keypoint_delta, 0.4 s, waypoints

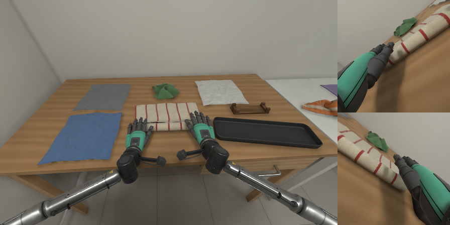R 120 501 382, -1 88 47, -4 -47 88, 29, tips 55 104 74, 27 143 97, 4 153 102, -18 145 98, -40 123 85. L -116 528 366, -2 88 47, 4 47 -88, 30, tips 56 -104 74, 27 -144 96, 4 -153 102, -18 -145 97, -40 -123 85. Base. Head 0 40. Camera 1385, 0 68 73, 100 0 0

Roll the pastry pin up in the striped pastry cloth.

R498533498500502499500497506t500500500i500500501r500499501l500500501 L500506501500499503500504495t500500500i500500500m500501500r500500500 B500500500
